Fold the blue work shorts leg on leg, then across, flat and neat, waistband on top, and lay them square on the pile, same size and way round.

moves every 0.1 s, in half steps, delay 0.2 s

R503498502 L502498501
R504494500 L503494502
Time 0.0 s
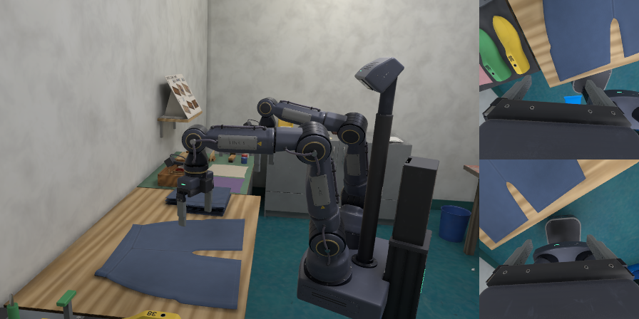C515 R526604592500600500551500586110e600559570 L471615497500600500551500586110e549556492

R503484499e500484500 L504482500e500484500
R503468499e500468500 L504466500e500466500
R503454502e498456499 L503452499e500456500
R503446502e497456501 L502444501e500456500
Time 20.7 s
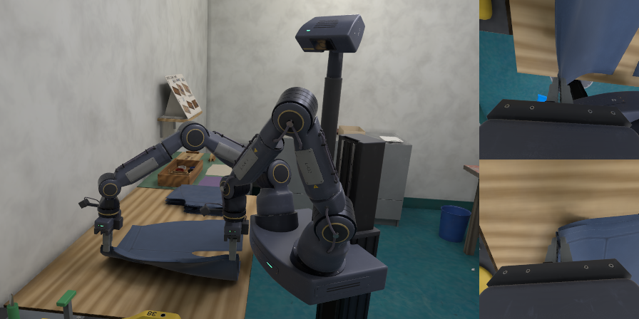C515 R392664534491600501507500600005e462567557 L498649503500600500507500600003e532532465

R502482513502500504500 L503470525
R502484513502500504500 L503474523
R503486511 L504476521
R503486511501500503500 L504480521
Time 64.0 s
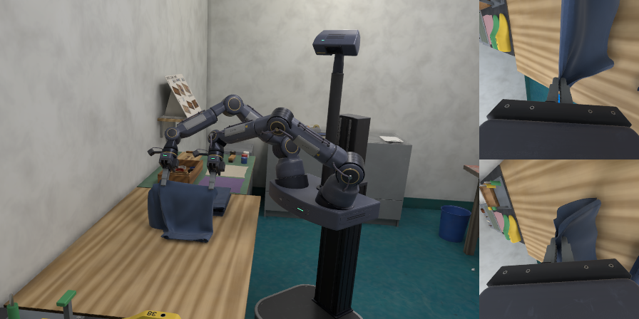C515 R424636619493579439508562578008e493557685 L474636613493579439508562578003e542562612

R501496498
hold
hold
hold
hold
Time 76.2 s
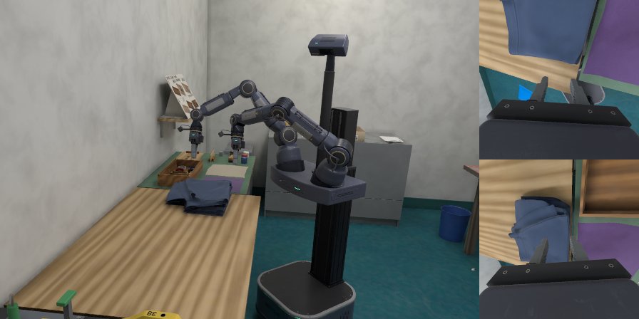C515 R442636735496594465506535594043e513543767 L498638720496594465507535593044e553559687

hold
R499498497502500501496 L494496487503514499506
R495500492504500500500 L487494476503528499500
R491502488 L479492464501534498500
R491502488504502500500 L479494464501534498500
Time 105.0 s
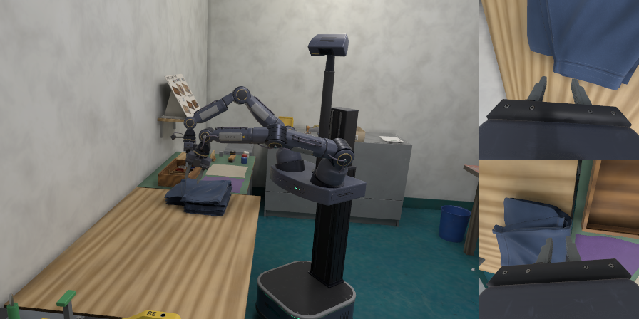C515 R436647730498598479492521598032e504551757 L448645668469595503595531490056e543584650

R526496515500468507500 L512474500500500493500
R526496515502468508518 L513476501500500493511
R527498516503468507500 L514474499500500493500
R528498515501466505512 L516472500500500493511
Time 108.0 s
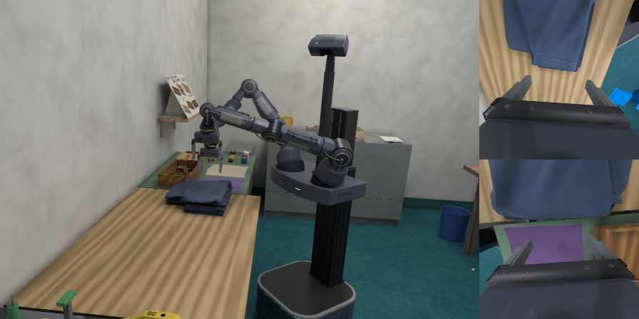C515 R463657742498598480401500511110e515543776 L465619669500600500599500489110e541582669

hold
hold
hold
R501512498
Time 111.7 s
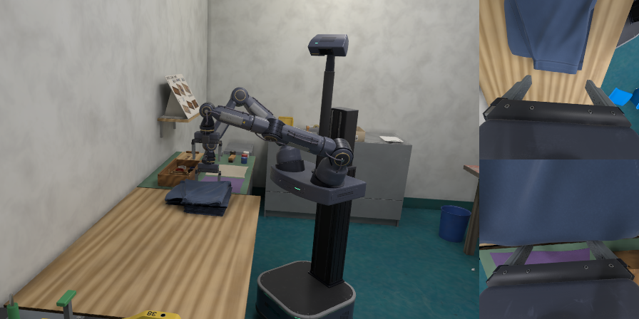C515 R462675728498598480401500511110e502554766 L465620668500600500599500489110e541580667

R504474509503500499500
R503466507
R502460504503500499500
R503454502
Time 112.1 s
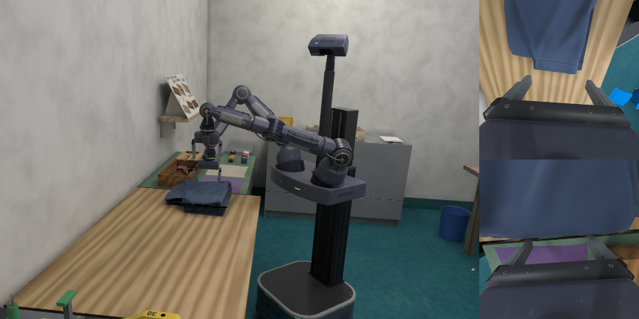C515 R462670730498598481401500511110e505551767 L465620668500600500599500489110e541580667

R503446499503500499500
R502440497503500499500e528470491
R501436491e529470490
R502432489504500500500e529474494
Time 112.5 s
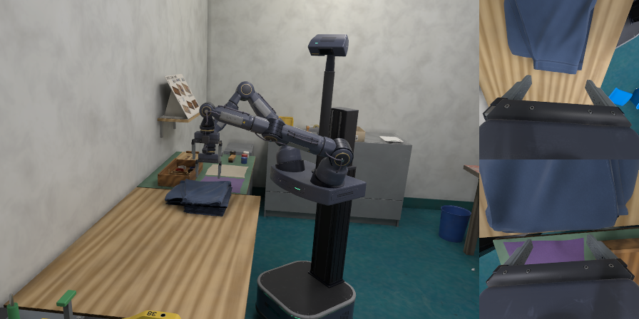C515 R462660730498598482401500511110e509546768 L465620669500600500599500489110e541580667

R500432488
R501432487
R502434485
R500438484503500499500
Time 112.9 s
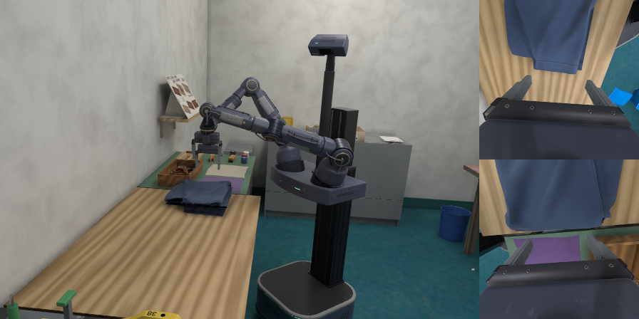C515 R462647728498599485401500511110e516540767 L465620669500600500599500489110e541580667

R500444484
R501452487
R502470492
hold
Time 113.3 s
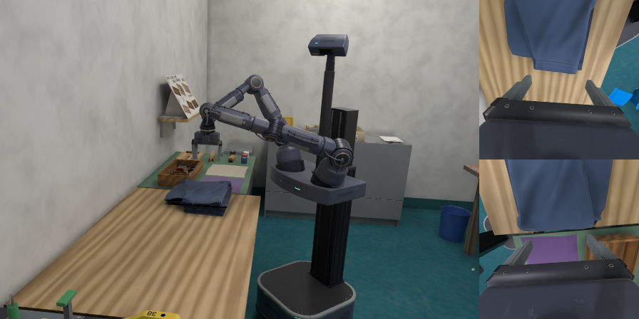C515 R462635725499599486401500511110e521537767 L465620668500600500599500489110e541580667

hold
hold
hold
R502498508 L512502507500486500490
R499496518497500501500 L520508517500470500480
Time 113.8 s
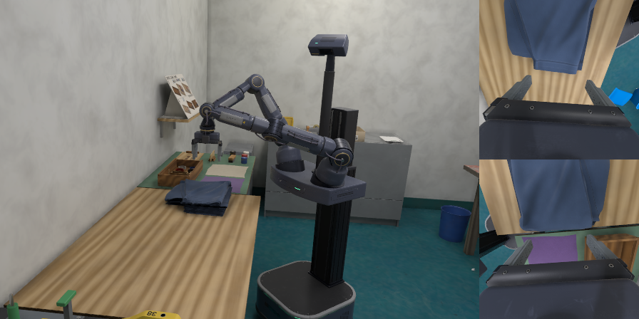C515 R461632724499599486401500511110e522536767 L465620669500600500599500489110e541580667

R497496524 L527510521500464500500e522462448
R495496527495500501500 L528512526502464501470
R492496533495500501500 L529514529502464501500
R493496535495500501500 L529516529502464501484
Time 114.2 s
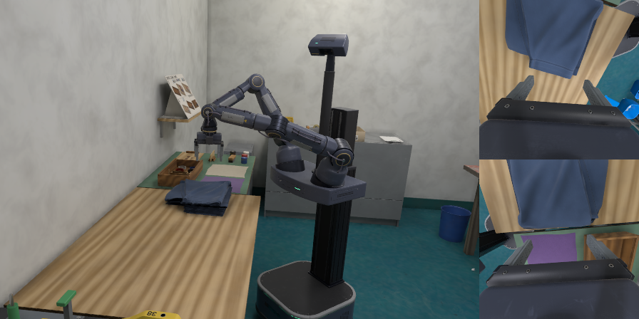C515 R461632728499599484401500511110e523536769 L468621672500600499600500509093e544575658

R494496538495500501500 L531518530500462500500
R492494540495500501500 L533520531500462500490
R491494542495500501500 L534522537501464498500
R492494540493500500500 L532524536501464498490
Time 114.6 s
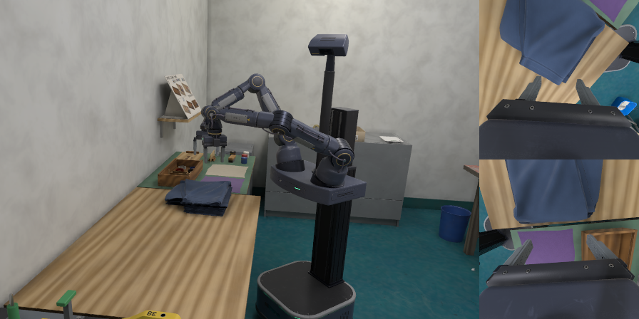C515 R459632736498598480401500511110e524536772 L474625678500600499594500535063e548570653

R491494542493500500500 L531526535500464500500
R491494542495500501500 L530528536502464501500
R492496540495500501500 L530530536502464501500
R494496538495500501500 L528530535500462500500
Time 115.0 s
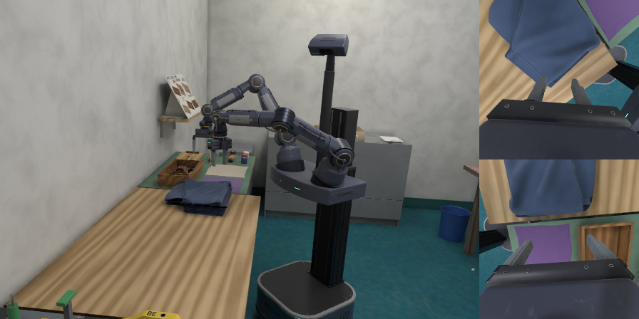C515 R456631744497597475401500511110e525536776 L480631686500600500582500557050e550566651

R494496534495500501500 L523530535500464500500
R494494529495500501500 L522534534500464500500
R496496523 L521536531500464500500e495508509
R498496520497500501500 L521534531500464500500
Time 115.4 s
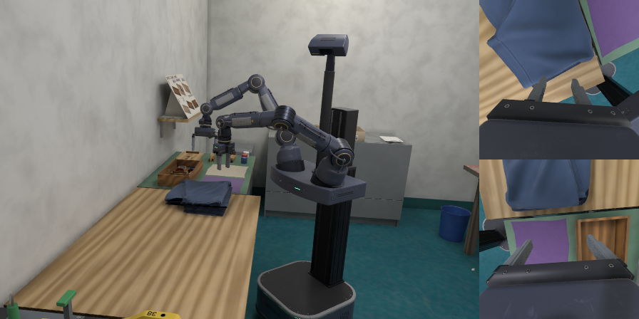C515 R454630752497596471401500511110e525537779 L484638693500600500564500577050e550565653

R500498512 L518534529502464501500
L514534527502464501500
R503498499500500500500 L513536524500464500500
L512534523500464500500
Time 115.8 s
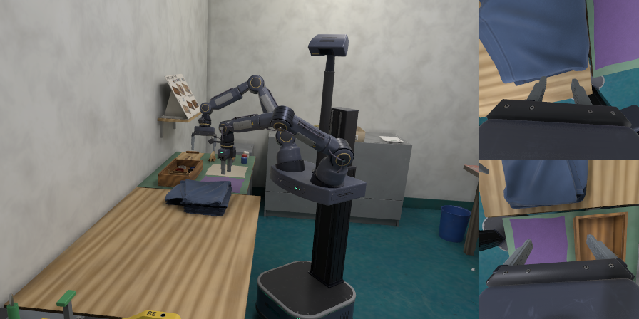C515 R453630756496595469401500511110e525538781 L488645700500600500542500591050e549565655

L508532521500464500500
L508530519500466500500
L506528517500478500500
L505526515
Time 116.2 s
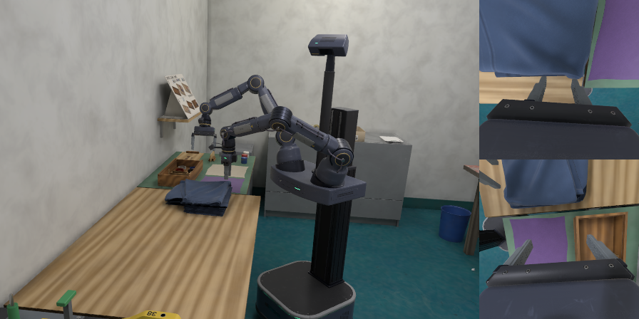C515 R453630756497595469401500511110e525538781 L489653705500600500517500598050e548567659

L503522511
L504520509
L503518507
L502516504
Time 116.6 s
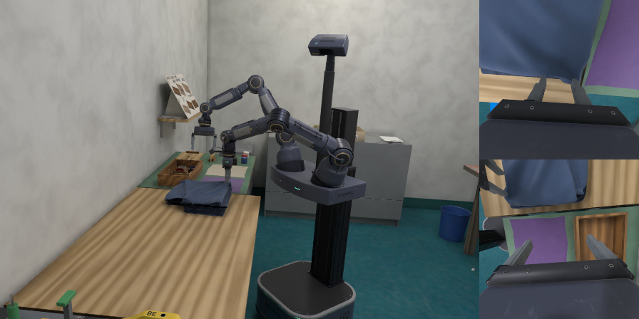C515 R453630755497595469401500511110e525538780 L490658708500600500510500599050e546569662

L503518499
L503522499
L503524499
L503524499
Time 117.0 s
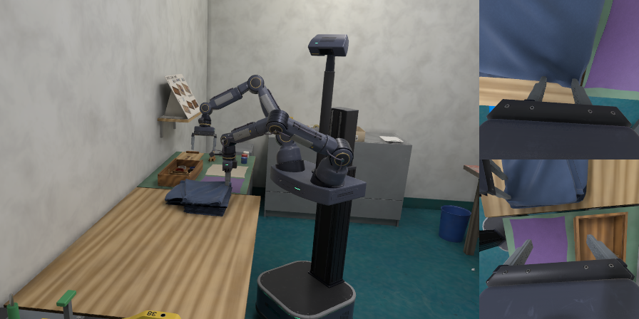C515 R453630755497595469401500511110e525538780 L490662708500600500511500599050e545571663

L503520499
L503518499
L503510499
hold
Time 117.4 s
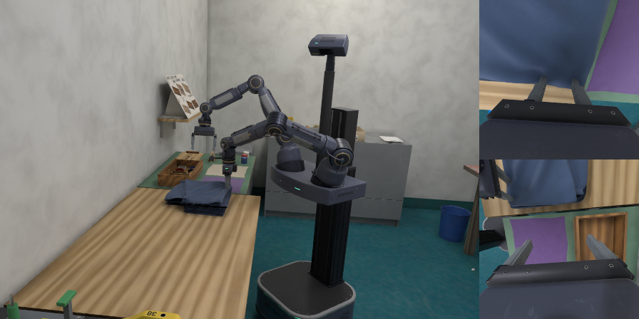C515 R453630756497595469401500511110e525538780 L490667708500600500511500599050e544573664

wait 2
L503504499
L503506499
hold
L502502497
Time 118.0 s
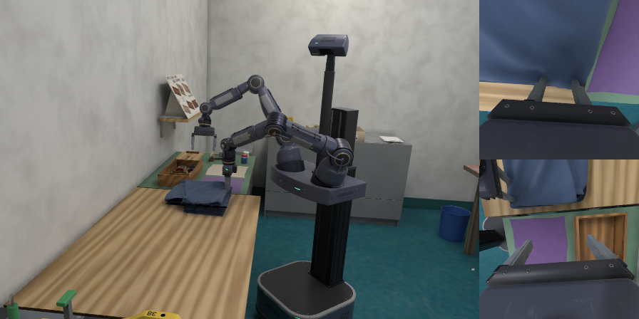C515 R453630756497595469401500511110e525538780 L490668709500600500511500599050e544574664

L502492497e500502493
L502478497
L502466492
L501458487500500500506
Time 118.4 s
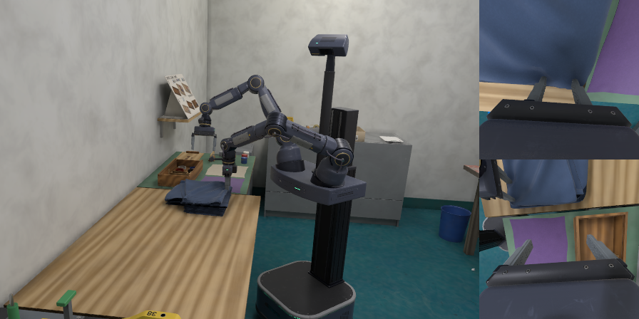C515 R453630756497595469401500511110e525538780 L490667708500600500511500599050e544574663

L501458479
L498460473502500501514
L497466466
L497472458500500500513
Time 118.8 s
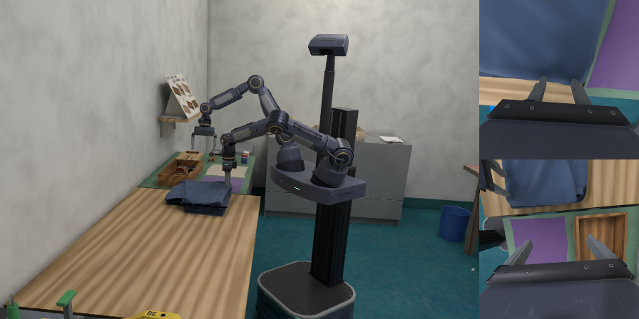C515 R453630756497595469401500511110e525537781 L489660706500600500511500599050e546570661

L496480453
L496486453500500500508
L496490453
L497494458
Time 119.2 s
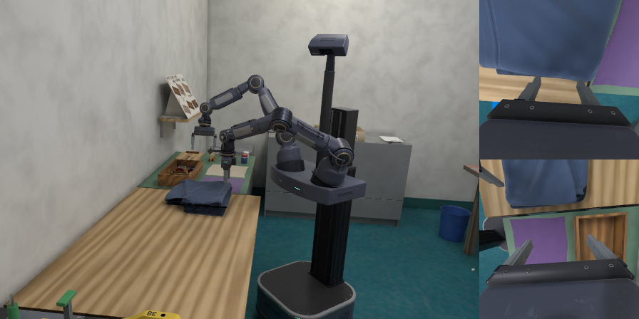C515 R453630755497595469401500511110e525537781 L488655698500600500511500599072e548567656

L499498474
hold
hold
hold
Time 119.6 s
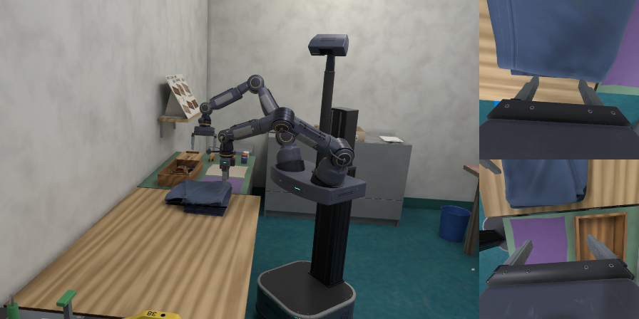C515 R453630755497595469401500511110e525537781 L487653690500600501511499599080e550567651

hold
hold
L502498501
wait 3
L500496481
L498496461
L495496446503500499500
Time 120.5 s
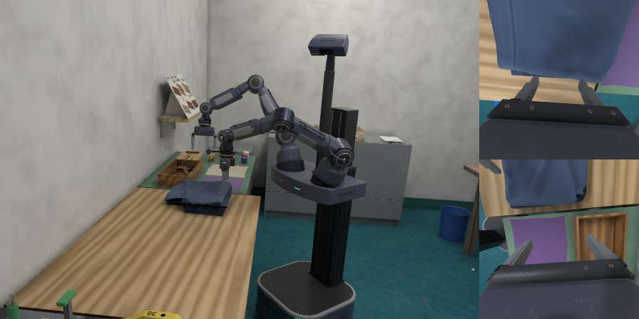C515 R453630755497595469401500511110e525537781 L487653690500600500511500599080e550567651

L494500443504500500500e508514460
L495506446504500500500
L496514453504500500500
L497520466504500500500
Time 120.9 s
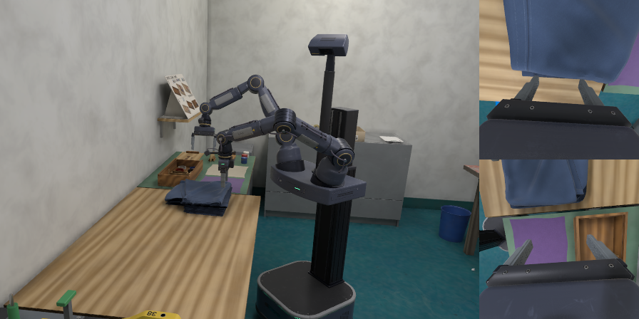C515 R453630755497595469401500511110e525538781 L486653681500600502511498599080e551567645

L498526476504500500500
L501528487504500500500
L502526492503500499500
L502520497
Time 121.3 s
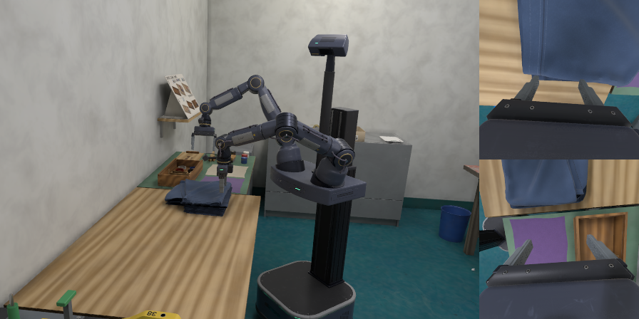C515 R453630755497595469401500511110e525538781 L485657673500600505511495599080e552571640

L501516498
L503518499
L505522499
L503522499
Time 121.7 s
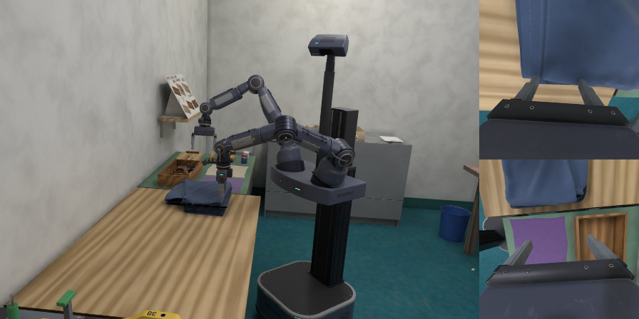C515 R453630756497595469401500511110e525538781 L484662672501600507511493599080e551574639

L503522499
L503518499
L503516499
L503512499
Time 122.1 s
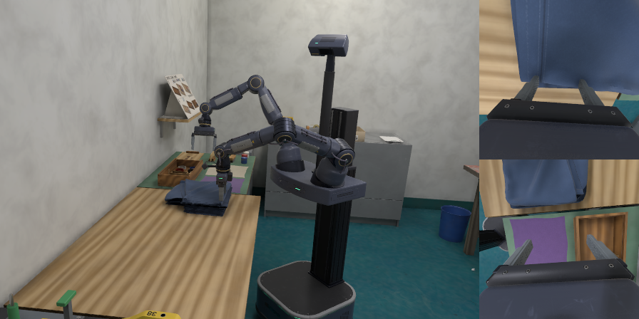C515 R453630755497595469401500511110e525538781 L484667672501600506511493599080e550576639

hold
hold
L504494500502500501500
L504482500
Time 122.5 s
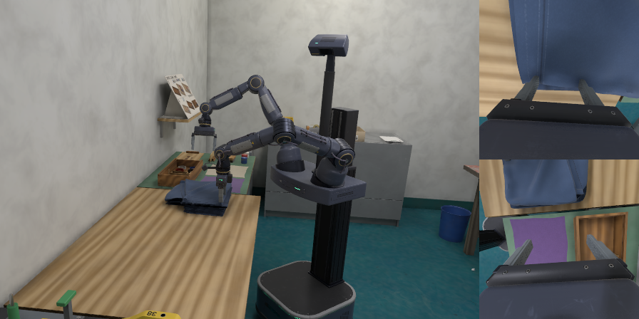C515 R453630756497595469401500511110e525538781 L484668672500600506511494599080e549576640

L504470500501500503500
L503462502500500504500
L502454501499500506500
L502452501499500506508
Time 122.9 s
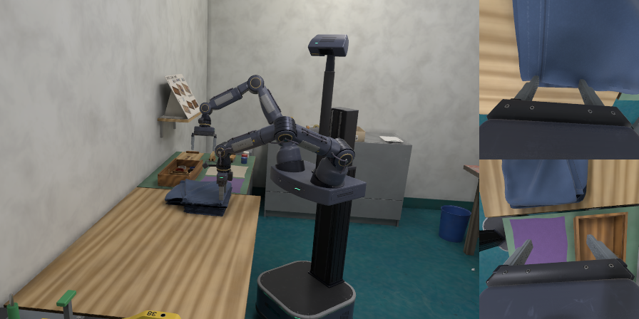C515 R453630755497595469401500511110e525538781 L484664672499600506511494599080e550574639

L502448501500498507500e516474493
L502444501500498507516e516476493
L503444499499500506500
L503442502499500506517
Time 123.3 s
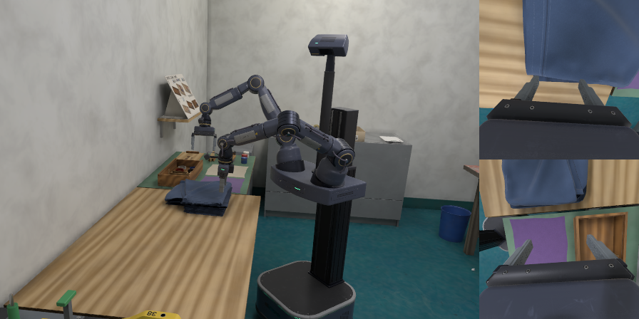C515 R453630756497595469401500511110e525538781 L484654673494600506511495599081e554568639

L502440504499500506500
L502440504499500506506
L501442503499500506500
L501442503499500506500
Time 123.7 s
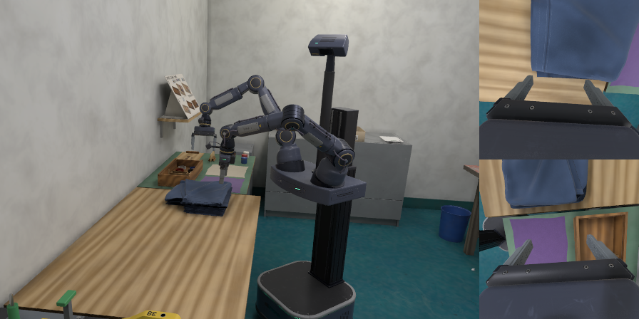C515 R453630756497595469401500511110e525538781 L484642673490599504511497599109e558562638

L500444504499500506500
L501446505499500506500
L501450505499500506500
L501454503499500506500
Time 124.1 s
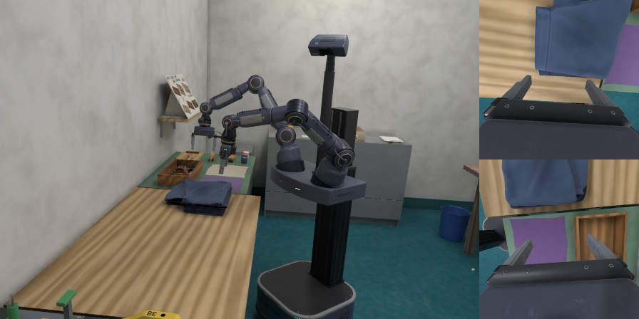C515 R453630755497595469401500511110e525538781 L484631674485599503511498599110e562556640

L501458503499500506500
L501460503500500504500
L502464504500500504500
L502472504500500504500
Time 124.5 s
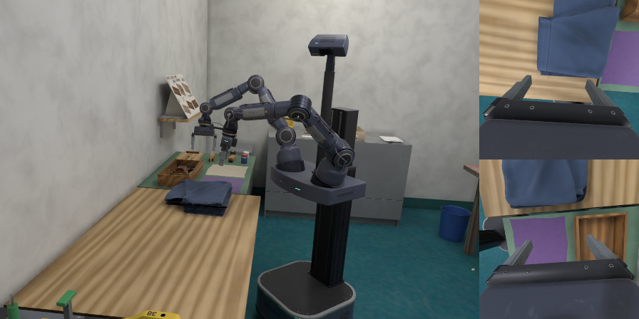C515 R453630755497595469401500511110e525538781 L483622675481598502511500599110e565552641

L502484501
L503492499
hold
hold
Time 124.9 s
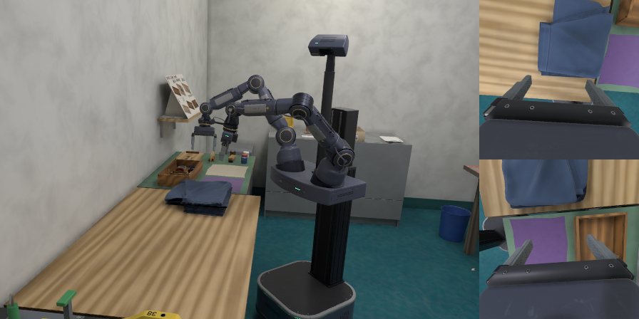C515 R453630756497595469401500511110e525538781 L483617675479598502511500599110e567550642

R502498478503490502492 L506500490502500501500e501506487
R499500455508478502484 L510500480
R499502436510472503500 L513498470504500500500
R498504433510472503476 L515498467506500501500
R498506429510472503500 L519498465508500502500
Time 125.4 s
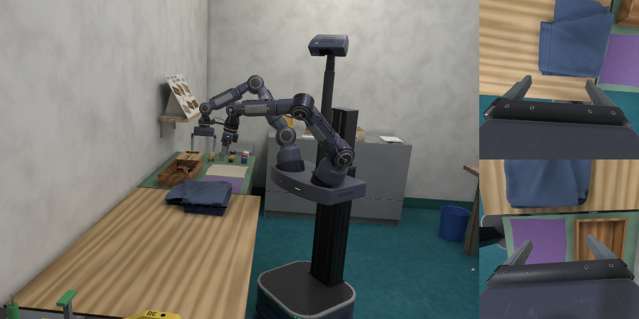C515 R453630751498596471400499503110e523538779 L484617674479598503511499599110e567550640

R499510425510472503480 L519498460508500502500
R500512423510472503500 L520498458507502500500
R497514419510472503500 L520498456507502500500
R498518422509472505500 L522500455508502502500
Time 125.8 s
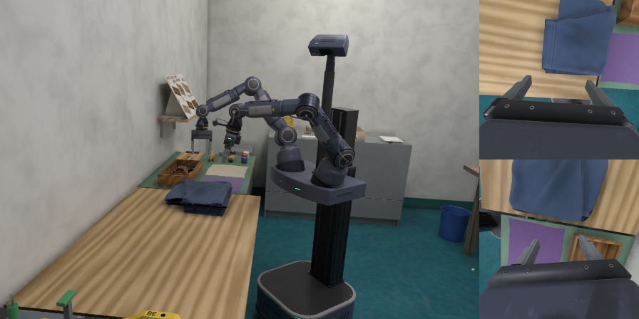C515 R452632737501598478401497483078e518540773 L487617667478597508511495599110e573549634

R498522426509474505500 L521500454508500502500
R498524429509472505500 L521498457508500502500
R499528432510472503500 L519498460506500501500
R499532439510472503500 L517498464506500501500
